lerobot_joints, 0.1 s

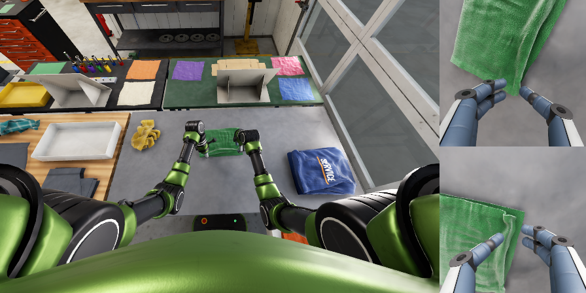R joints -11 4 89 9 -54 166, 550 -120 879, 0 0 -100, -93 -37 0, 29, tips 0 -23 145, 12 22 146, -12 22 147. L joints -13 12 80 21 -111 39, 523 94 880, 24 1 -97, -89 -40 -22, 21, tips 0 19 145, 12 -18 146, -12 -18 146. Torso joints 753. Base. Head 0 62. Camera 98 0 1739, 47 0 -88, 0 -100 0
{"right_j1.pos": -10.6, "right_j2.pos": 4.2, "right_j3.pos": 88.7, "right_j4.pos": 8.8, "right_j5.pos": -53.6, "right_j6.pos": 166.2, "right_grip.pos": 23, "right_thumb_x.pos": 0.0, "right_thumb_y.pos": -23.2, "right_thumb_z.pos": 145.3, "right_index_x.pos": 11.5, "right_index_y.pos": 22.3, "right_index_z.pos": 146.4, "right_middle_x.pos": -11.5, "right_middle_y.pos": 22.5, "right_middle_z.pos": 146.6, "left_j1.pos": -12.5, "left_j2.pos": 12.4, "left_j3.pos": 80.1, "left_j4.pos": 20.6, "left_j5.pos": -111.0, "left_j6.pos": 38.5, "left_grip.pos": 16, "left_thumb_x.pos": 0.0, "left_thumb_y.pos": 19.4, "left_thumb_z.pos": 145.3, "left_index_x.pos": 11.5, "left_index_y.pos": -18.5, "left_index_z.pos": 146.4, "left_middle_x.pos": -11.5, "left_middle_y.pos": -18.1, "left_middle_z.pos": 146.0, "t1.pos": 752.8, "forward.pos": 0.0, "left.pos": 0.0, "turn_left.pos": 0.0, "pan.pos": 0.0, "tilt.pos": 62.0}

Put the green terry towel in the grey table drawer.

{"right_j1.pos": -10.6, "right_j2.pos": 4.2, "right_j3.pos": 89.2, "right_j4.pos": 8.7, "right_j5.pos": -54.0, "right_j6.pos": 166.2, "right_grip.pos": 22, "right_thumb_x.pos": 0.0, "right_thumb_y.pos": -23.8, "right_thumb_z.pos": 145.3, "right_index_x.pos": 11.5, "right_index_y.pos": 22.2, "right_index_z.pos": 146.5, "right_middle_x.pos": -11.5, "right_middle_y.pos": 22.1, "right_middle_z.pos": 146.5, "left_j1.pos": -12.6, "left_j2.pos": 12.0, "left_j3.pos": 80.8, "left_j4.pos": 20.5, "left_j5.pos": -111.1, "left_j6.pos": 38.7, "left_grip.pos": 16, "left_thumb_x.pos": 0.0, "left_thumb_y.pos": 19.2, "left_thumb_z.pos": 145.1, "left_index_x.pos": 11.5, "left_index_y.pos": -18.2, "left_index_z.pos": 146.1, "left_middle_x.pos": -11.5, "left_middle_y.pos": -18.2, "left_middle_z.pos": 145.9, "t1.pos": 752.8, "forward.pos": 0.0, "left.pos": 0.0, "turn_left.pos": 0.0, "pan.pos": 0.1, "tilt.pos": 62.0}
